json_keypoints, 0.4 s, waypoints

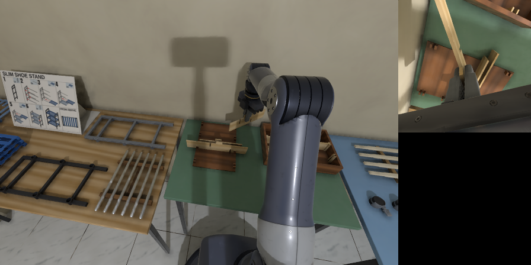R 637 42 168, 0 0 -100, -79 -61 0, 5. Base. Camera 20 166 718, 67 10 -74, 15 -99 0
{"arm": {"points": [637.2, 41.7, 287.7, 647.0, 49.3, 167.8, 627.7, 34.2, 167.7]}, "base": [0.0, 0.0, 0.000]}

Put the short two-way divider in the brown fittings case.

{"arm": {"points": [615.1, -59.8, 288.2, 619.7, -51.0, 168.1, 610.8, -69.4, 168.2]}, "base": [0.1, 0.0, 0.001]}
